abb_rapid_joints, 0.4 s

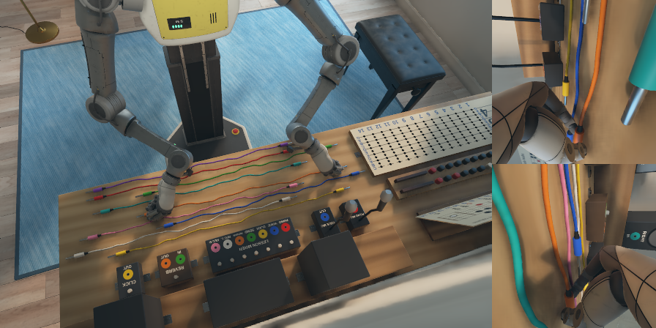R joints 10 21 -50 84 -39 -86 41, 522 -297 13, -1 -79 -61, 100 -2 0, 8, tips 16 34 134, 16 68 136, 7 47 80, -11 43 71. L joints 22 49 -73 89 -17 -81 62, 534 443 13, 1 79 -62, -100 1 0, 6, tips 16 -35 134, 17 -67 136, 7 -47 80, -11 -44 71. Torso joints 853. Base. Camera 947 -97 1074, -44 16 -88, 28 96 4
T_ROB_R: MoveAbsJ [10.0,21.2,-49.8,84.2,-38.9,-86.4,40.8], vmax, fine, tool0;
T_ROB_R: g_MoveTo 7.5;
T_ROB_R: Set_thumb [15.8,33.6,134.1];
T_ROB_R: Set_index [16.4,67.7,136.2];
T_ROB_R: Set_middle [6.8,47.0,80.2];
T_ROB_R: Set_ring [-10.6,43.4,71.4];
T_ROB_L: MoveAbsJ [22.0,48.9,-73.3,89.4,-17.2,-80.9,61.9], vmax, fine, tool0;
T_ROB_L: g_MoveTo 6.2;
T_ROB_L: Set_thumb [15.9,-34.7,134.4];
T_ROB_L: Set_index [16.6,-67.1,135.6];
T_ROB_L: Set_middle [6.7,-47.0,80.3];
T_ROB_L: Set_ring [-10.7,-43.7,71.3];
Set_torso [853.4];
Set_base [0.0,0.0,0.0];

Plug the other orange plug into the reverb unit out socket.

T_ROB_R: MoveAbsJ [9.9,21.3,-49.8,84.2,-38.8,-86.4,40.8], vmax, fine, tool0;
T_ROB_R: g_MoveTo 0.0;
T_ROB_R: Set_thumb [17.1,39.5,134.1];
T_ROB_R: Set_index [17.8,58.3,135.7];
T_ROB_R: Set_middle [6.7,47.0,79.9];
T_ROB_R: Set_ring [-10.8,43.8,71.5];
T_ROB_L: g_MoveTo 0.4;
T_ROB_L: Set_thumb [16.2,-37.8,134.5];
T_ROB_L: Set_index [16.8,-63.0,135.8];
T_ROB_L: Set_middle [6.6,-47.0,79.9];
T_ROB_L: Set_ring [-11.0,-43.5,71.4];
Set_base [0.0,-0.1,0.0];
